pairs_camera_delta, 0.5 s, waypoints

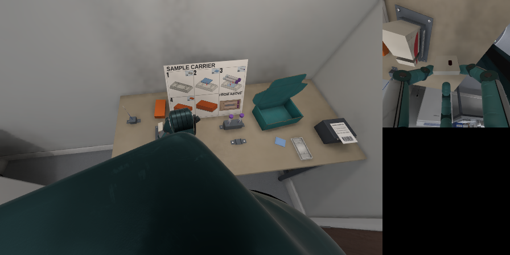R -88 53 674, -27 57 78, -8 79 -61, 44, tips 0 -35 152, 31 18 152, -17 10 148. Base. Head 64 60. Camera 1538, 0 -50 -87

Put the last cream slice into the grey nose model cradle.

position x=-61 y=-83 z=+32 rotation rx=-0.4 ry=+7.8 rz=+11.4 grip=-15 thumb thumb_x=+0 thumb_y=+11 thumb_z=-3 index index_x=-14 index_y=-8 index_z=-4 middle middle_x=+0 middle_y=+0 middle_z=+0 | base forward=+0 left=+0 turn_left=+0.0
